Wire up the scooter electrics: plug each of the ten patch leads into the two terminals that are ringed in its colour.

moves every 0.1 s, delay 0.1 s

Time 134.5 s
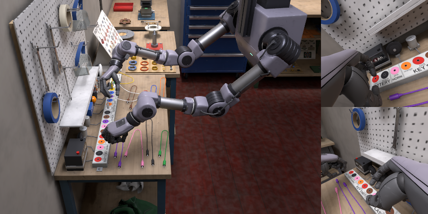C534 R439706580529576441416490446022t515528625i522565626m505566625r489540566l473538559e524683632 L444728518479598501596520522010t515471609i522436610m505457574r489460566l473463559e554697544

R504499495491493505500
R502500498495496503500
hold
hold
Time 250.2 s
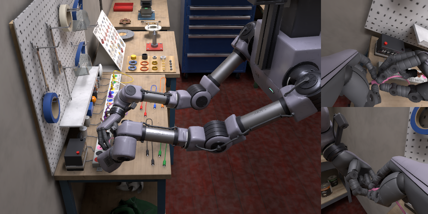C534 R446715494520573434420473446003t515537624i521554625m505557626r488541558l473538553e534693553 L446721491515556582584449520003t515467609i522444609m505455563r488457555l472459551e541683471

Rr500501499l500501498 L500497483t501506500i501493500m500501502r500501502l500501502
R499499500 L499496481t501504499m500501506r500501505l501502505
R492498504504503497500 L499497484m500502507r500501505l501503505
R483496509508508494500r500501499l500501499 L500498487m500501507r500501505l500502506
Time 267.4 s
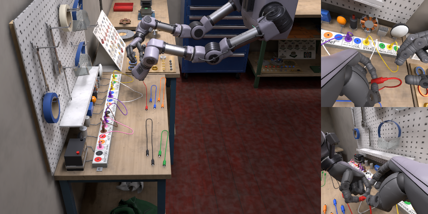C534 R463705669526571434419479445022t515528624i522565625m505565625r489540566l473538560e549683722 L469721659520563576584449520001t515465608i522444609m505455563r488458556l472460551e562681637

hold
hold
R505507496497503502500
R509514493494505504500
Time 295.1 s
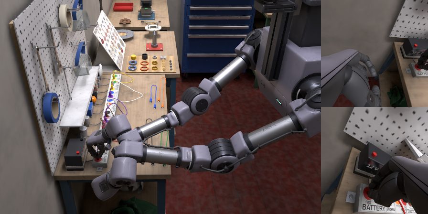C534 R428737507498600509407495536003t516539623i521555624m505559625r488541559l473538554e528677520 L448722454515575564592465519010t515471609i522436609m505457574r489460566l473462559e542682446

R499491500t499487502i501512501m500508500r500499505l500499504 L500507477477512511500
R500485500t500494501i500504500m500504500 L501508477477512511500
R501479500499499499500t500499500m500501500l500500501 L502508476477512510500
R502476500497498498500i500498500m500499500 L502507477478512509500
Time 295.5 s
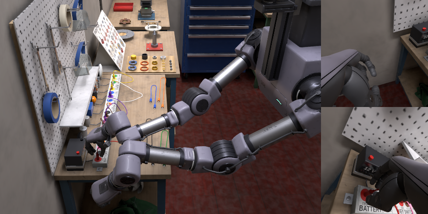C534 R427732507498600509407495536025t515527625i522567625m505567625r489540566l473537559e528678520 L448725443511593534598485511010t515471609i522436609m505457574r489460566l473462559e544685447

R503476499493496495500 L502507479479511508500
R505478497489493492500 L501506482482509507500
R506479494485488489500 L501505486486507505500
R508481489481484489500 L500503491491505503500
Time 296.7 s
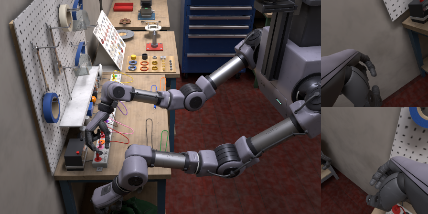C534 R437710489529583453408511464022t515528624i522565625m505566625r489540566l473538559e525680531 L448729431501600501600499496010t515471608i522436609m505457574r489460566l473462559e548690449

R508491485480483510500
R508494488482485510500
R506496491486488508500
R504498495490493505500
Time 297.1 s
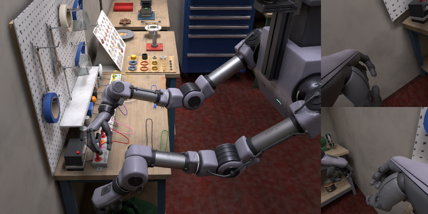C534 R441706482531573439420484442022t515528624i522565625m505566625r489540566l473538559e524683538 L448729431501600501600499496010t515471609i522436609m505457574r489460566l473462559e548690449

R502499498495497503500
hold
hold
hold
hold
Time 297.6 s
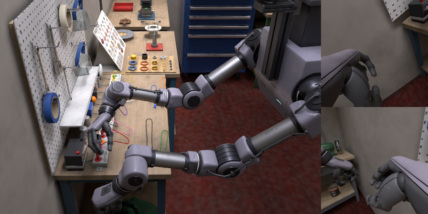C534 R441705482530571436423479440022t515528624i522565625m505566625r489540566l473538559e524683539 L448729431501600501600499496010t515471608i522436609m505457574r489460566l473462559e548690449

hold
B499498500
B496493502
R500500500 B492486504
L501501502 B488477506
B483470507
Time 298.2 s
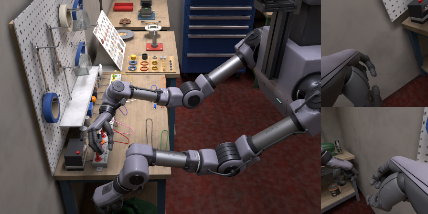C534 R442705483531571437423480440022t515528624i522565625m505566625r489540566l473538559e525683541 L449729433501600501600499497010t515471609i522436609m505457574r489460566l473462559e550690451

B479463509
B476456510
B473450512
B470445514
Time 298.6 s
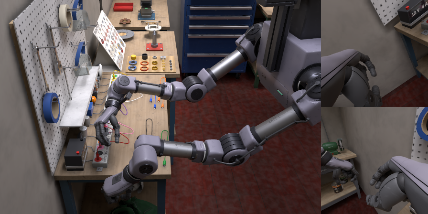C534 R448705495532571437424480438022t515528624i522565625m505566625r489540566l473538559e529683555 L456729444501600501600499499010t515471608i522436609m505457574r489460566l473462559e556690465

B468441515
B467438515
B465435516
B465434516
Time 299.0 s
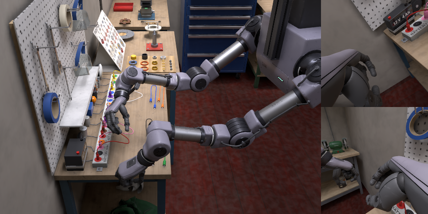C534 R456705514535571439427480435022t515528624i522565625m505566625r489540566l473538559e535683577 L467729464501600501600499503010t515471609i522436609m505457574r489460566l473462559e566690489

B464434516
B465435516
B466437515
B468440515
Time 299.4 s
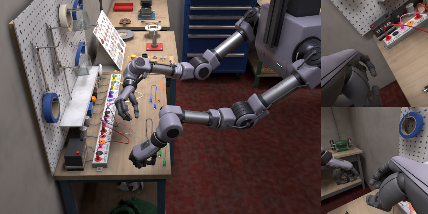C534 R466705539538571441430480431022t515528624i522565625m505566625r489540566l473538559e542683609 L479729490501600501600499508010t515471609i522436609m505457574r489460566l473462559e577690523

B469444514
B472449513
B474453511
B478460510
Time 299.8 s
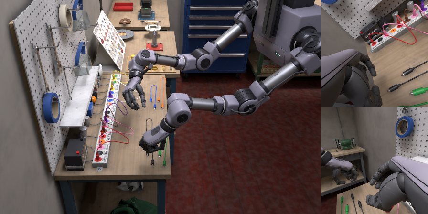C534 R472705556540571442433480429022t515528624i522565625m505566625r489540566l473538559e545683625 L487729507501600501599499512010t515471608i522436609m505457574r489460566l473462559e583690540

B481466508
B485474507
B489481505
B494489503
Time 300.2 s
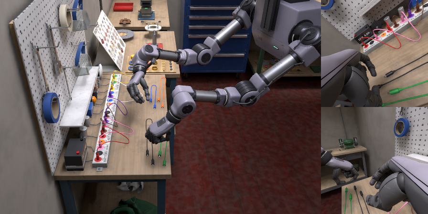C534 R476705569541571443435480427022t515528624i522565625m505566625r489540566l473538559e548683641 L492729521501600501599499514010t515471609i522436609m505457574r489460566l473462559e588690557

hold
hold
hold
hold
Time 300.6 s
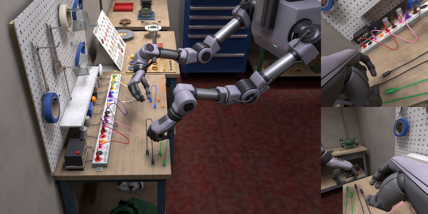C534 R476705570541571443435480427022t515528624i522565625m505566625r489540566l473538559e548683642 L492729522501600501599499515010t515471609i522436609m505457574r489460566l473462559e588690558

hold
L500515499
L500530497500499500500
L501542497499498500500
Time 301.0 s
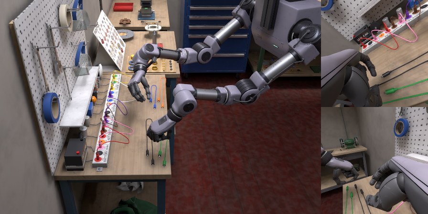C534 R476705570542571443435480427022t515528624i522565625m505566625r489540566l473538559e548683642 L492730522501600501599499515010t515471608i522436609m505457574r489460566l473462559e588690558

L501540498
L500534499
L500525499
L500515499
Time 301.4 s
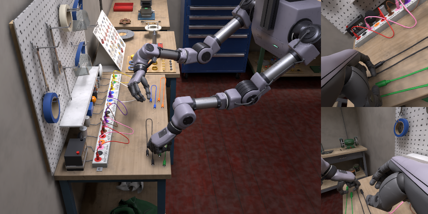C534 R477705570541571443435480427022t515528624i522565625m505566625r489540566l473538559e548683642 L493748521501600500599499516010t515471608i522436609m505457574r489460566l473462559e589691557

L500509499
L500504500
hold
hold
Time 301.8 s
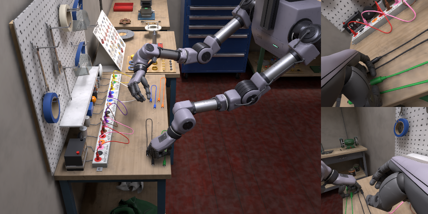C534 R477705570542571443435480427022t515528624i522565625m505566625r489540566l473538559e548683642 L493751521501600500599499516010t515471608i522436609m505457574r489460566l473462559e589691556

L500502500
L500503500t501496500i500504500
Lt500495500
Li499504500
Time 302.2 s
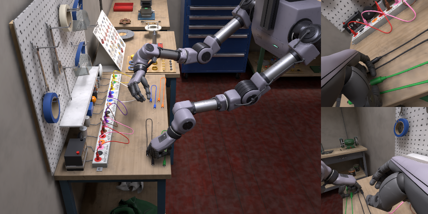C534 R477705570542571443435480427022t515528624i522565625m505566625r489540566l473538559e548683642 L492751521501600500599500516010t515471608i522437609m505457574r489460566l473462559e589691556

Li500504500
Li499504500
Lt500498500i499504500
L501502500t500497500i499504500
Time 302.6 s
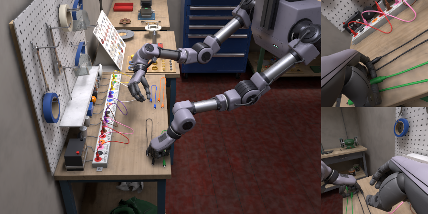C534 R476705570542571443435480427022t515528624i522565625m505566625r489540566l473538559e548683642 L492751520500600500599500516003t515467608i522442609m505457574r489460566l473462559e589691556

L501498500t500501500i500500501
L502493500t501498499i500503499
L501488500t501494498i500506497m500500497r500500497l500500498
L500486500t501492497i499507496
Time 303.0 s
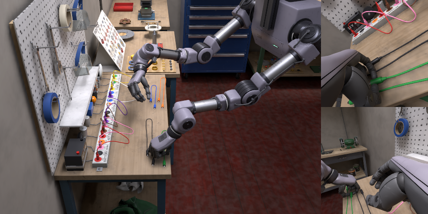C534 R477705570542571443435480427022t515528624i522565625m505566625r489540566l473538559e548683642 L493750520501600500599499516003t515468608i522443610m505457574r489460566l473462559e589691556

L499487500m500500497r500500497l500500497
L500490500m500500497r500500497
Lm500500497l500500498
Lm500500497r500500497l500500498
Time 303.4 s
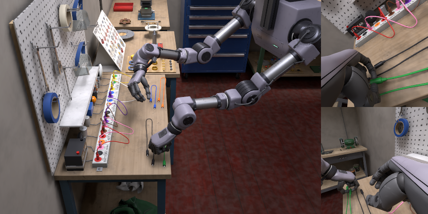C534 R476705570542571443435480427022t515528624i522565625m505566625r489540566l473538559e548683642 L493745520500600500599500516000t515466608i522445609m505457570r489460562l473462556e589692557

Li500506497m500500497r500500497l500500498
hold
Lm500500497r500499497l500499498
hold
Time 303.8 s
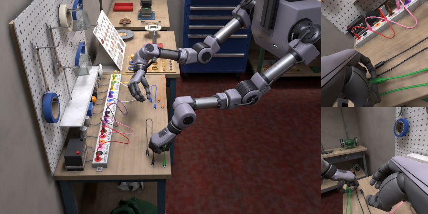C534 R477705570542571443435480427022t515528624i522565625m505566625r489540566l473538559e548683642 L493744520501600500599499516000t515466608i522445609m505456566r489460559l473462554e589692557

L499500500
L499499500m500499498r500499499l500499498
hold
hold
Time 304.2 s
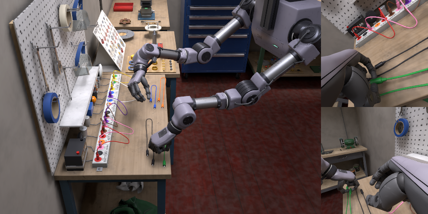C534 R476705570542571443435480427022t515528624i522565625m505566625r489540566l473538559e548683642 L492744520501600500599499516000t515466608i522445609m505456564r488459556l472461552e589691557

hold
L498494509506496499500
L495488519513492498500
L492481529520489497500
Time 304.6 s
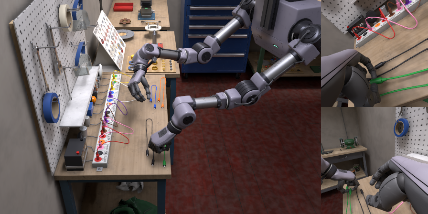C534 R477705570542571443435480427022t515528624i522565625m505566625r489540566l473538559e548683642 L492744522501600503598498518001t515466608i522445609m505455563r488458556l472460551e589691557

L491479534524487495500
L491478537526486494500
L491477538526486493500
L492478538526486493500
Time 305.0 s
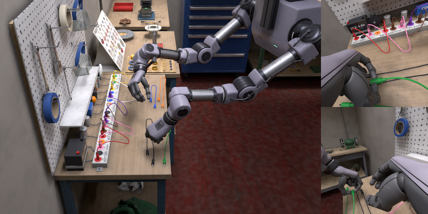C534 R476705570541571443435480427022t515528624i522565625m505566625r489540566l473538559e548683642 L489734538504592539592482534001t515466608i522445609m505455563r488458556l472460551e584685559

L492478538525487493500
L493479536524487493500
L494482533522489493500
L496487525517492495500
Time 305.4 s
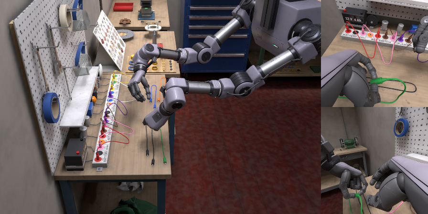C534 R476705570542571443435480427022t515528624i522565625m505566625r489540566l473538559e548683642 L486724555502573569582459541001t514466608i522445609m505455563r488458556l472460551e581682561

L497491516511495497500
L498495507506497498500
hold
L500500500
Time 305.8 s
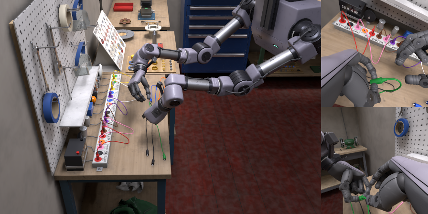C534 R477705570542571443435480427022t515528624i522565625m505566625r489540566l473538559e548683642 L484721561500562578577450540001t514466608i522445609m505455563r488458556l472460551e581681562

hold
hold
hold
hold
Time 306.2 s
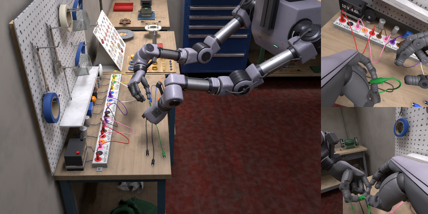C534 R477705570542571443435480427022t515528624i522565625m505566625r489540566l473538559e548683642 L484721562500562578577450540001t514466608i522445609m505455563r488458556l472460551e580681562

hold
hold
hold
R504505498497503501500
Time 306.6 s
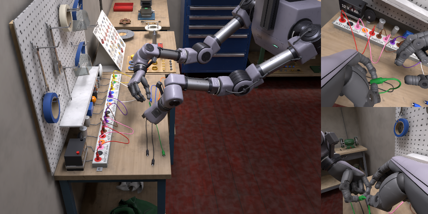C534 R477705570542571443435480427022t515528624i522565625m505566625r489540566l473538559e548683642 L484721562500562578577450539001t514466608i522445609m505455563r488458556l472460551e580681562

R508510497494505502500
R513515495492506503500
R513515494491506503500
R510513493494505502500
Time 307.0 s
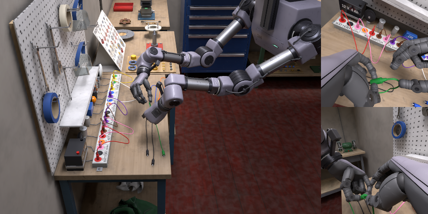C534 R479708569536568436432473432022t515528624i522565625m505566625r489540566l473538559e553690643 L484721562501562578577450539001t514466608i522445609m505455563r488458556l472460551e580681562

R507512492497503501500
R505509492
R504508492t500501500i500499500m500499500
R503506494t500504500i500496500m500496500
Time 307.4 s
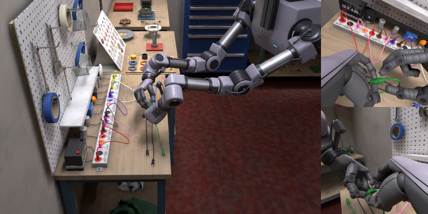C534 R482713565532565431429468437022t515528624i522565625m505566625r489540566l473538559e559695642 L484721561500562578577450540001t514466608i522445609m505455563r488458556l472460551e580681562

R502504496i500496500
Rt500504500i500495500m500496500
Rt500504500i500495500m500495500
Rt500504500i500495500
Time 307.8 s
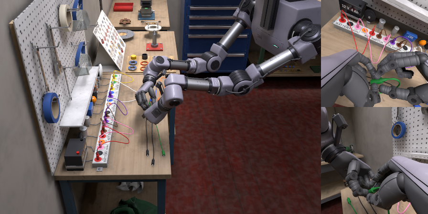C534 R483715564532565431429468437014t515532624i522560625m505562625r489540566l473538559e560695641 L484721561501562578577450539001t514466608i522445609m505455563r488458556l472460551e581681562

Rt500504500i500495500m500495500
Rt500504500i500495500m500495500
Rt500499500i500499500m500494500
Rm500493499
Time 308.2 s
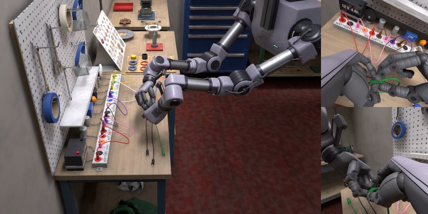C534 R483715564532565431429468437008t515535625i521557626m505559626r489540566l473538559e560695641 L485721561501562578577450539001t514466608i522445609m505455563r488458556l472460551e581681562

Rm500493499
Rt501511497i500494498m500496497 Lt502495498i500505497r500499500l500499500
Rt502519494i499490497m500495496r500500497l500500498 L500500499t501498499i500502499
Rt502524491i499489496m500493495 Lt500501500i500499500r500501500l500501500
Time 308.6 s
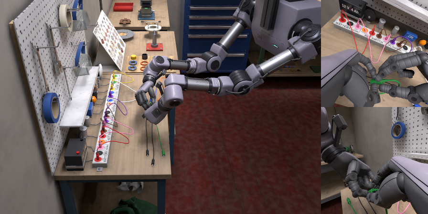C534 R483715564532565431429468437005t515535624i521555625m505555626r489540566l473538559e560695641 L484721561500562578577450540001t514466608i522445609m505455563r488458556l472460551e581681562

Rt501515495i499492497m500494497r500500497l500500497 L501501499r500501500l500501500
Rr500500497 L501501498t500501500i500499500
Rl500500498 L501500495t500501500
Rr500500497l500500498 L502498490t500503500i500497500
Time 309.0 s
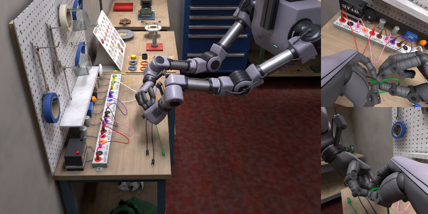C534 R483715564532565431429468437004t515537624i521555625m505555625r489540562l473538556e560695641 L485721561500562578577450539003t514467608i522443610m505455563r488458556l472461551e581682561

L502497486498500500500t501505500i501493500m500501503r500501503l500501502
Rr500501497l500500498 L503498482496501501500t501504500m500500506r500501505l500501504
L505501479492502502500t501502500m500500507r500501507l500501505
Rt502514496i499491497r500501498l500501498 L507505475487504503500m500500506r500501506l500501505
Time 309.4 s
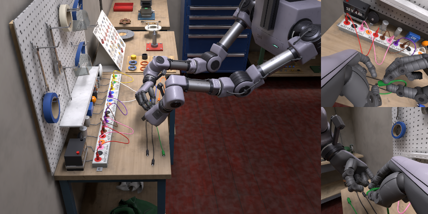C534 R483715564532565431429468437004t515537624i521555625m505555625r489540559l473538554e560695641 L485720556500564577577451540009t515471608i522437610m505456566r488459559l473462553e581681559

L509510472481506504500m500500505r500500505l500501505
Rr500501499l500501498 L510513471477507504500m500501504r500500503
L511515470475508504500l500500502
L511516470474508504500
